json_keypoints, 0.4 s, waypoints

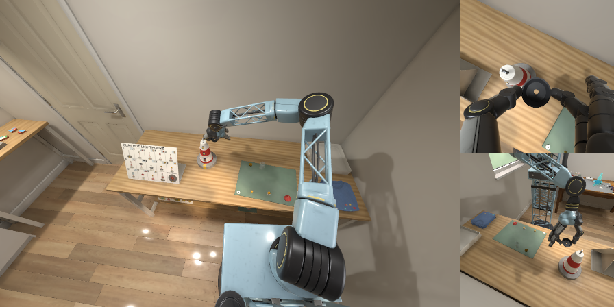R 780 339 312, 41 13 -90, 32 -95 1, 54, tips 0 -42 176, 30 99 175, 0 36 178, -30 95 176. Camera 16 207 1090, 63 2 -78, 3 -100 0
{"arm": {"points": [730.8, 323.6, 420.8, 767.6, 374.5, 312.0, 791.6, 304.1, 312.6], "thumb": [0.0, -41.8, 175.6], "index": [30.3, 99.2, 175.0], "middle": [0.0, 35.9, 177.8], "ring": [-30.3, 95.2, 176.3]}}

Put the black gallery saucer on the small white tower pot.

{"arm": {"points": [739.0, 370.4, 431.7, 777.0, 416.5, 323.5, 797.8, 360.7, 323.4], "thumb": [0.0, -33.0, 174.1], "index": [30.3, 99.1, 175.0], "middle": [0.0, 23.4, 175.3], "ring": [-30.3, 94.8, 176.4]}}
